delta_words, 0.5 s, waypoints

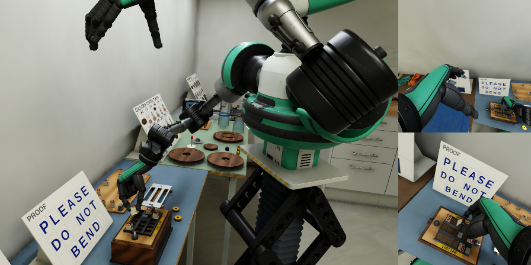R -163 483 759, 17 94 -31, -97 22 14, 3, tips 15 33 124, 16 58 125, 7 45 63, -10 43 56, -22 42 50. L -134 16 582, -12 94 33, 94 0 34, 96, tips 15 12 123, 21 -106 124, 4 -106 125, -13 -107 122, -28 -104 102. Base. Camera 611, 2 31 95, 100 -6 0

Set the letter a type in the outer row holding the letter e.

R right 1 down 8 near 1 tipaway 1 cw 2 close 3t501511497i502490497m500500500r500500500l500500500 L right 0 B500500500
